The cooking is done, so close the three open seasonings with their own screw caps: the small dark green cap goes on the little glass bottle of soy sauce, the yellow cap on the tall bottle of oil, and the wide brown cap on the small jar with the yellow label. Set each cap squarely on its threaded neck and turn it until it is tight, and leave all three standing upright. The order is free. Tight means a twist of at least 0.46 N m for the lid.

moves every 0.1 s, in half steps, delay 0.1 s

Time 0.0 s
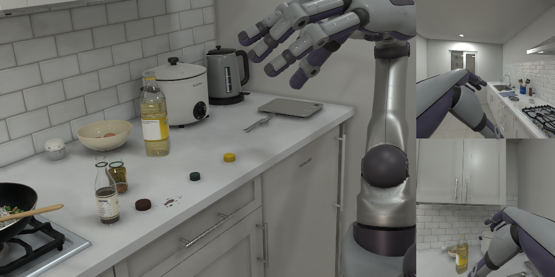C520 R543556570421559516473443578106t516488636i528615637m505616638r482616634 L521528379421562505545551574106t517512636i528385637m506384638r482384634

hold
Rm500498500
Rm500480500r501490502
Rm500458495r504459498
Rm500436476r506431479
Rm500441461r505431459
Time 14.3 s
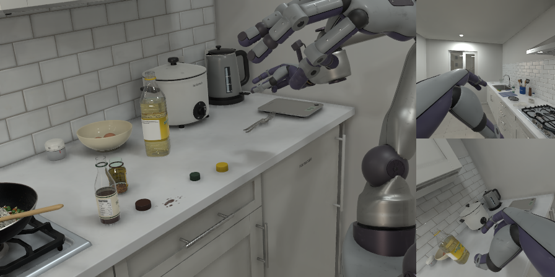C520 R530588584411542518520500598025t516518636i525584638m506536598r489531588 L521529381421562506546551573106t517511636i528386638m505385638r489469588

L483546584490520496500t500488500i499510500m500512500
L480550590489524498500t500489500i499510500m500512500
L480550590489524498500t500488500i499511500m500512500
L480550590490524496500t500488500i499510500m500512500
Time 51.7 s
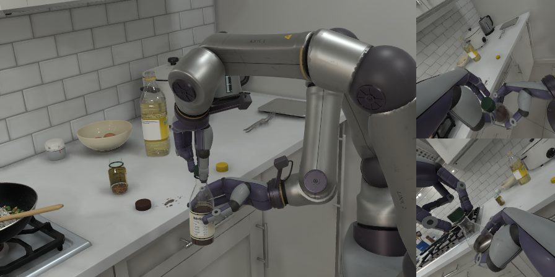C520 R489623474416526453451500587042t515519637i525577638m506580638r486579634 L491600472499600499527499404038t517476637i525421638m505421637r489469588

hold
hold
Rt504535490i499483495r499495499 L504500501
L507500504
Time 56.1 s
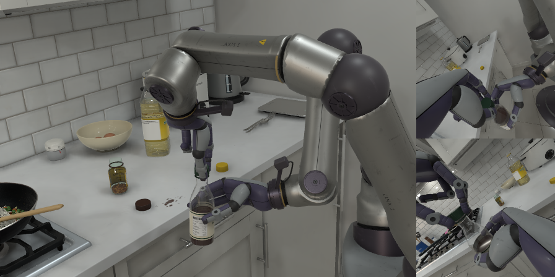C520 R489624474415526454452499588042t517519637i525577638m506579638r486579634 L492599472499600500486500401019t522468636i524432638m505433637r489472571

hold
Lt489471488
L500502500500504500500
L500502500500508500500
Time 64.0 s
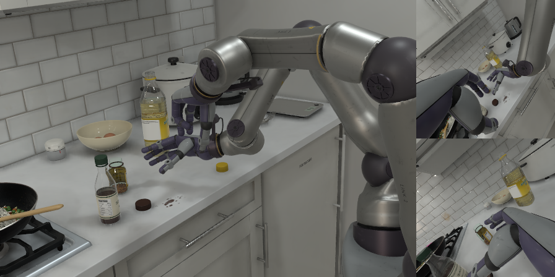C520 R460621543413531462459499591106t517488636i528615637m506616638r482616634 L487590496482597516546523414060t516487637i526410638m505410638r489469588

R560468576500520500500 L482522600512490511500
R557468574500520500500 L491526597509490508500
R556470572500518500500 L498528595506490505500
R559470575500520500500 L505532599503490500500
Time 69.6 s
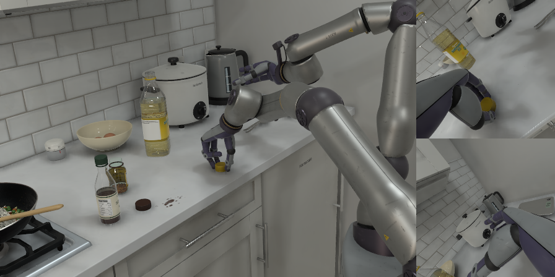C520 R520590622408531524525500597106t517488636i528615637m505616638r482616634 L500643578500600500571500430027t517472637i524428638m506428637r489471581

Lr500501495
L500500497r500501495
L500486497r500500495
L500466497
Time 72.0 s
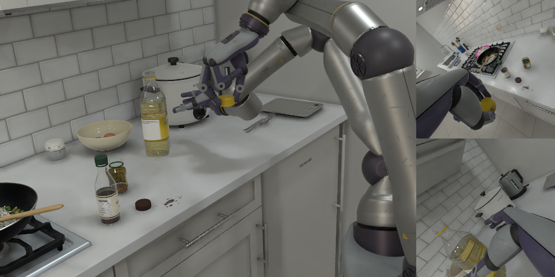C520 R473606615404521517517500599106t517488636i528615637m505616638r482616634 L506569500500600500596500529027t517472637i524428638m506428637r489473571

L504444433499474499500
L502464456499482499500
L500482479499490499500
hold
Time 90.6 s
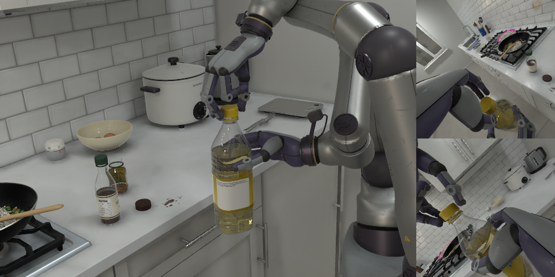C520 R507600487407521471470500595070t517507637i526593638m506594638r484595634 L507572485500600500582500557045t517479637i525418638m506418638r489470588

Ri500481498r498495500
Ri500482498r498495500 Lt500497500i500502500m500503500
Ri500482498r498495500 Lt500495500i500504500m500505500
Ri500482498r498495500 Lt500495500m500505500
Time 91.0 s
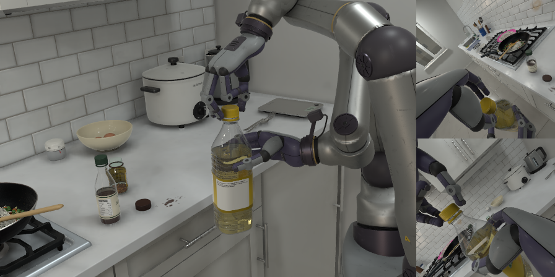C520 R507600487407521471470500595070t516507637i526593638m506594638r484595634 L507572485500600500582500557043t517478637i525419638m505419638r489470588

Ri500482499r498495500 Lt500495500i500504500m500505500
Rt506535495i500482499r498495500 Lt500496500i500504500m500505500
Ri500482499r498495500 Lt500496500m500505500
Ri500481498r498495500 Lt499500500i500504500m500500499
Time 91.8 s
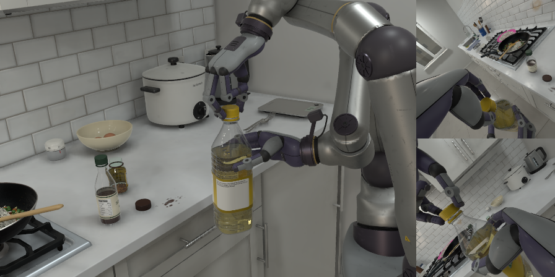C520 R507600487407521471470500595070t516507637i526593638m505594638r484595634 L507572485500600500582500557033t516474637i524427638m505424638r489470588

Ri500482498r498495500 Lt502478494i499508497m500510496r500502495
Ri500482499r498495500 Lt501482496m500509497
Ri500482499r498495500 Lt501481494i499510497m500510496r500501495
Ri500482499r498495500 Lt502477494i499511497m500512496r500501495
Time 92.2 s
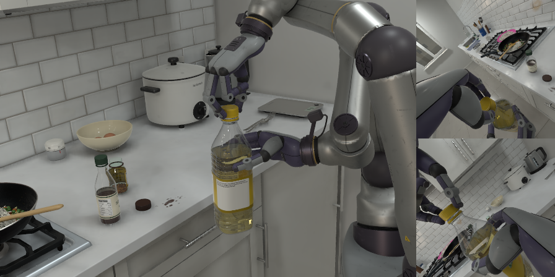C520 R507600487407521471470500595070t516507637i526593638m505594638r484595634 L507572485500600500582500557029t517471637i524427638m505425638r489472583

Ri500481498r498495500 L500500500t502477493r500501495
Ri500481498r498495500 Lt502476493i499512497r500501495
Ri500481498r498495500 L500500500500502500500t502475492i499512496m500513495r500501495
Ri500482498r498495500 L500500500500524500500i499513496r500501495
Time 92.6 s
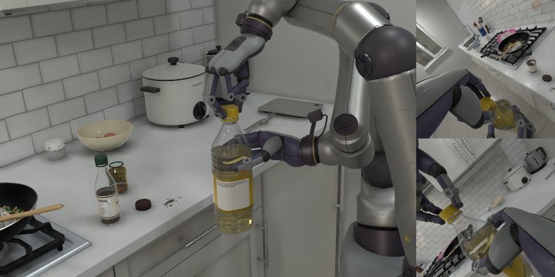C520 R507600487407521471470500595070t516507637i526593638m506594638r484595634 L507572485500600500582500557028t517471637i524427638m506425638r489472577

Ri500482498r498495500 L501500501500552500500t502474491r500500495
Ri500482498r498495500 L503498500503578500500t501472490i499514496m500514494
Ri500482498r498495500 L503498500503594500500t501469489i499516495m500515493r500499497
Ri500481499r498495500 L504498498503600500500t501469488m500516493
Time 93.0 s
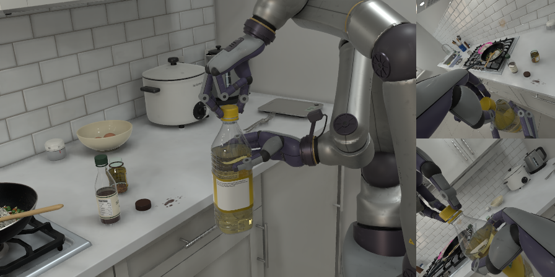C520 R507600487407521471470500595070t516507637i526593638m505594638r484595634 L507572485500600500599500517027t518470637i524427637m505426637r489473572

Ri500482499r498495500 L504500498503606500500
Ri500482499r498495500 L503498497503604500500
Ri500481498r498495500 L501498496501598501500
Ri500481498r498495499 L501498496503584500500
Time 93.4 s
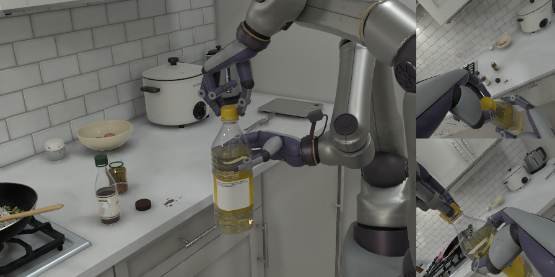C520 R507600487407521471470500595070t517507637i526593638m505594638r484595634 L508572485500600499583499444027t518470636i524427637m505426637r489472570

Ri500481498r498495499 L500498497503570500500
Ri500482498r498495500 L500498500503558500500
Ri500482498r498495500 L500498500503548500500
Ri500482498r498495500 L500498497501538499500
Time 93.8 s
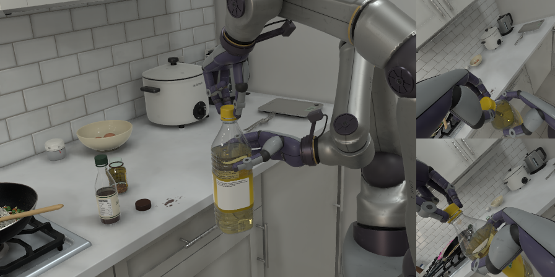C520 R507600487407521471470500596070t517507637i526593638m506594638r484594634 L508572484500600500546500411027t518470636i524427637m505426637r489472570

Ri500482499r498495500 L500498497500534500500
Ri500482499r498495500 L500498500500532500500t498470489
Ri500482499r498495500 L500498500500528500500
Ri500482499r498495500 L499498499501524499500t495470489i499518494
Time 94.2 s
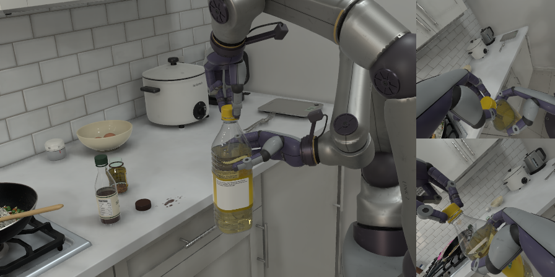C520 R507600487406521472471499596070t517507637i526593638m506594638r484594634 L508572484499600500523500403027t522469636i525426638m506426637r489472570

Rt504535495i500481498r498495500 L501498499501522499500
Ri500482498r498495500 L501500499500518500500
Ri500482498r498495500 L501498499499516499500t492471489
Ri500482499r498495500
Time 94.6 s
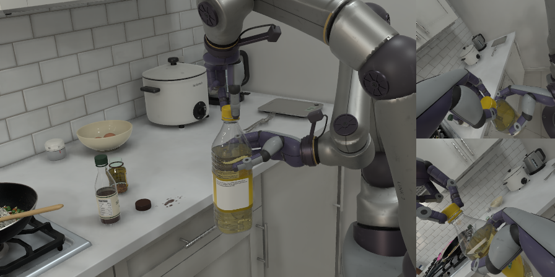C520 R507600487406521472471499596070t517507637i526593638m505594637r484594634 L508572484499600500509500400026t523469636i525426638m505427637r489472570

Ri500482499r498495500 L500498500500506500500
Ri500482499r498495500 Lt490470489m500514494
Ri500482499r498495500
Rt503536495i500482498r498495500
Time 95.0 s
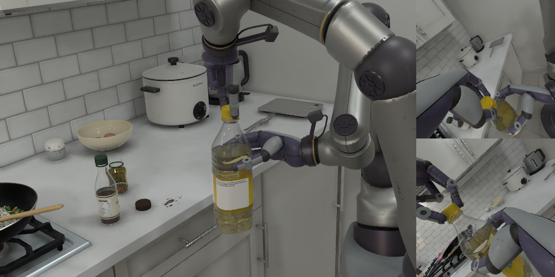C520 R507600487406521472472499596070t517507637i526593638m506594637r484594634 L508572484500600500506500400026t523469636i525426638m505427637r489472570

Ri500482498r498495500 L501498499500506500500t489471489
Ri500482498r498495500 L501498499500510500500
Ri500482499r498495500 L500498500500512500500t488470488
Ri500482499m500489499r498495500 L500498500500512500500
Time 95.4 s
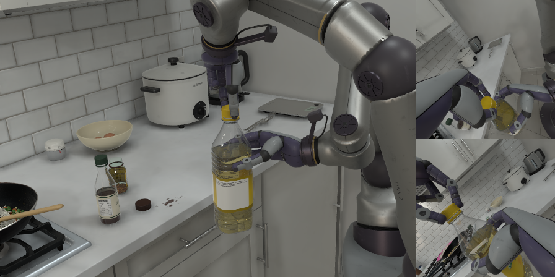C520 R507600487406521472472499596070t517507637i526593638m506594637r484594634 L508572484500600500503500400026t523469636i525426638m506427637r489472570

Ri500482499r498495500 Lt487470488
Ri500482499r498495500
Ri500482498r498495500 Lt486471488
Ri501482498r498495500
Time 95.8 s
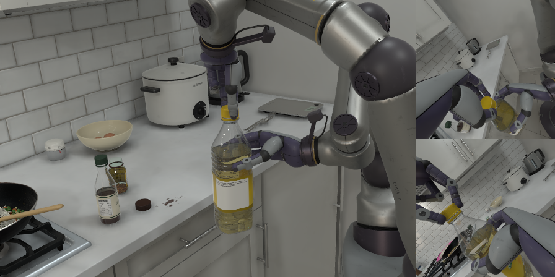C520 R507600487406521473472499596070t517507637i526593638m505594638r484594634 L508572484499600500500500400026t522469636i525426638m505427637r489472570

Ri501482498r498495500
Ri501482499r498495500 L501498499500506500500t486471488i499517494
Ri501482499r498495500 L501498499500508500500
Ri501482499r498495500 L500498500500510500500
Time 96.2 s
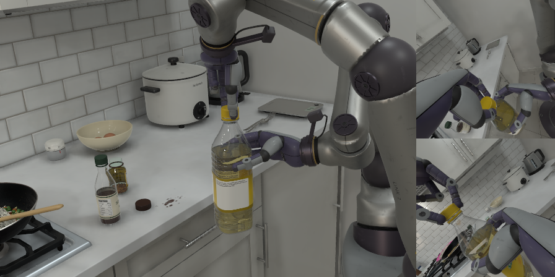C520 R507600487406521473472499596070t517507637i526593638m505594638r484594634 L508572484499600500500500400026t521469636i524426638m505426637r489472570

Ri501482498r498495500 L500498500500510500500
Ri501482498r498495500
Ri501482498r498495500
Ri501483499r498495500
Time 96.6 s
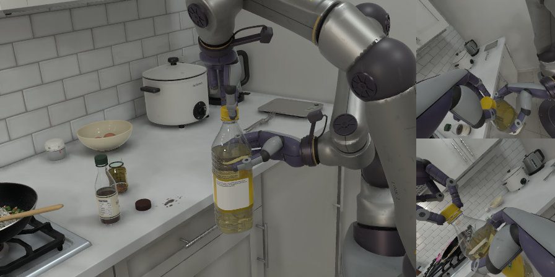C520 R507600487406521473472499596070t517507637i526593638m506594638r484594634 L508572484499600500496500400026t521469636i525426637m506426637r489472570

Ri501483499r498495500
Ri501483499r498495500 Lt491476492i500514496m501512496
Ri501482499r498495500 Lt495491498i500505499m500505499
Ri501482499r498495500 Lt500501500i500499500m500499500
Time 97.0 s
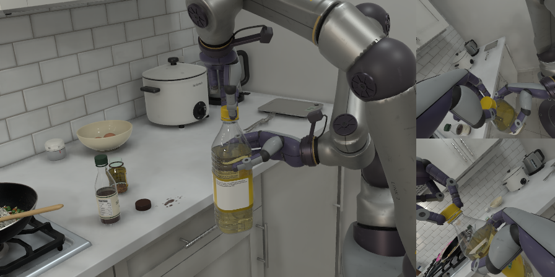C520 R507600487406521473472499596070t517507637i526593638m505594638r484594634 L508572484499600500496500400027t522469636i525426637m506426637r489472570

Ri501482498r498495500 Lt499501500i500499500
Ri501482498r498495500 Lt498502500i500499500m500498500
Ri501482498r498495500 Lt498502500i500498500m500498500
Ri501482498r498495500 Lt498506500i500495500m500495500r500500502
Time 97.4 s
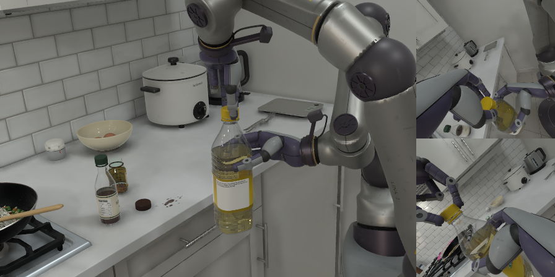C520 R507600487407521472471500596070t516507637i526593638m505594638r484595634 L508572484499600500495500400032t522472637i525424638m506424638r489472570

Ri501482498r497495500 Lt496510500i501492500m500492500r500499509
Ri501482498r497495500 Lt496507500i501494500m500494500r500499510
Ri501483498r497495500 Li500498500m500498500r500498510
Ri501483499r497495500 Lt498500500r500498509
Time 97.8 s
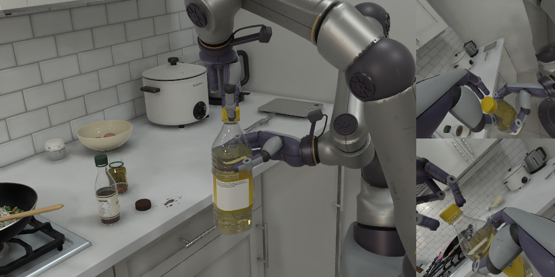C520 R507600487407521471470500596070t515507637i526593638m506594638r484595634 L508572484499600500495500400047t518480637i525416638m505416638r489471579

Ri501482499r497495500 Lr500498507
Rt506535495i501482499r497495500 Lr500499505
Ri501482498r497495500
Ri501482498r497495500
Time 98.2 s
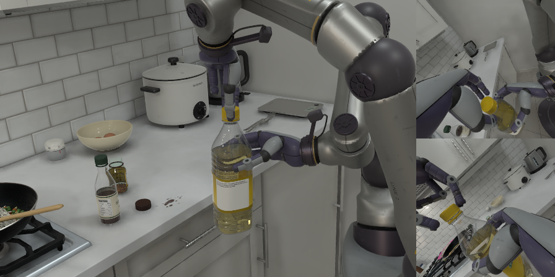C520 R507600487407521471470500595070t515507637i526593638m505595638r484595634 L508572484499600500494500400046t517480637i525417638m506417638r489469587

Ri501482498r497495500 Lt500502500i500498500m500498500
Ri501482498r497495500 L500488500t500508500i501492500m500492500
R503498503i501482499r497495500 L499478501i501491500m500491500
R509496519500504500500i501482499r497495500 L483482509503494503500t500506500
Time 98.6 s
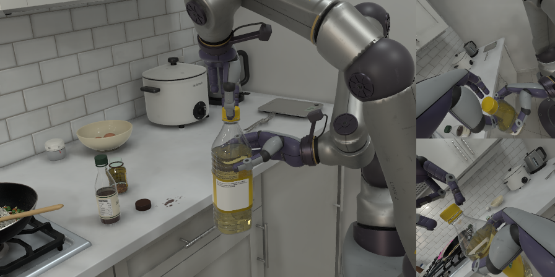C520 R507600487407521471470500595070t515507637i526593638m505594638r484595634 L508570484499600500495500400055t517484637i526413638m505412638r489469588

R519494542500506500500i501482499r497495500 L463494517509486505500
R530494565500510500500i501482498r497496500 L442518526513480509500
R537494585500514500500i501482498m499488498r497495500 L428538532515474513500
R530494595500516500500i501482498m499488498r497496499 L421546534516472515500
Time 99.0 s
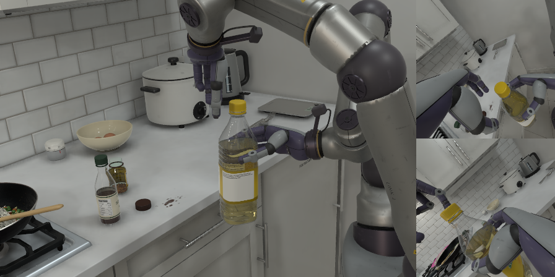C520 R512600498405521476476500597070t516507637i526593638m506594638r484595634 L498571488494600507506507400063t517488637i526408638m505408638r489469588

R516496598500514500500t506536495i501482498r497496499 L422548535516472515500
R495496598500512500500i501482498r497495500 L421548534516470515500
R478496599500510500500i501482498r497495500 L421548537518470516500
R467496597500510500500i501482498r497495500 L421550537518470516500
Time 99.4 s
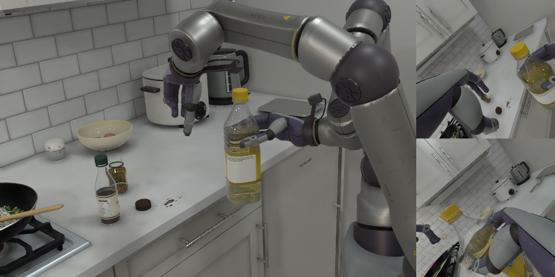C520 R514600519403521485485500599070t516507637i526593638m506594638r484595634 L481581496482597516526520405063t517488637i526408638m505408638r489469588

R462496595500510500500i501482499m499489498r497495500 L421552537516470515500
R461498594500508500500i501482499m499489498r497495500 L425556538513472509500
R458498597500508500500i501482498m499489498r497495500 L430564545509472505500
R459496595500508500500i501482498r497495500 L439570550503474497500
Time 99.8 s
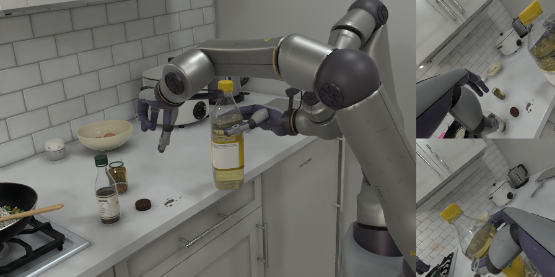C520 R505600540403521490490500600070t516507637i526593638m506594638r484594634 L463593505471593520543532415063t517488637i526408638m506408638r489469588

R461496594500508500500i501482498m499488498r497495500 L449574554497476489500
R458496597500508500500i501482498m499489498r497495500 L459576554491478481500
R458496597500508500500i501482498m499489498r497495500 L467576554487482475500
R457496596501508501500i501482498m499489498r497495500 L474574552486484474500
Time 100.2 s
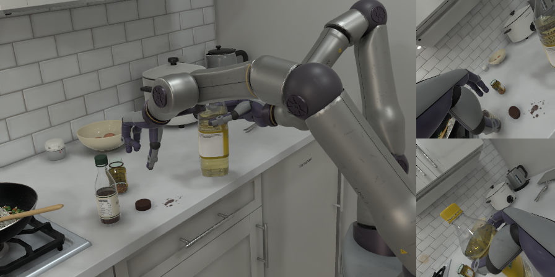C520 R496600561402521495495500600070t516507637i526593638m506594638r484594634 L453608516479597512560523423063t517488637i526408638m505408638r489469588

R456496593501510501500i501482499r497495500 L478574548486484474500
R454496593500510500500i501482499r497495500 L482576541487486475500
R451496587500508500500i501482499r497496500 L486578530491490481500
R446496583500508500500i501482498m499489498r497496500 L491562516
